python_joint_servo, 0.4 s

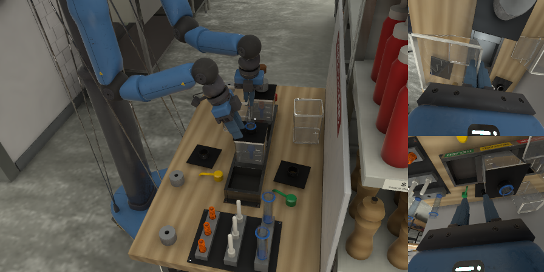R joints 3 -7 118 3 -89 -5, 469 -227 219, 38 2 -93, -4 100 1, 34. L joints -33 19 83 -3 -106 -55, 468 -21 183, -3 9 -100, 100 4 -3, 7. Torso joints 826. Base. Camera 656 -1042 920, -26 71 -65, 96 26 -10
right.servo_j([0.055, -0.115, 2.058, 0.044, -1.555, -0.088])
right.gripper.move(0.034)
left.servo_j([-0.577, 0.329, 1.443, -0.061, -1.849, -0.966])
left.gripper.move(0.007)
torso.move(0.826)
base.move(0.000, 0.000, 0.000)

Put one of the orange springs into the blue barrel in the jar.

right.servo_j([0.314, -0.104, 1.942, 0.020, -1.508, -0.061])
left.servo_j([-0.507, 0.516, 1.124, -0.068, -1.706, -1.074])
left.gripper.move(0.000)
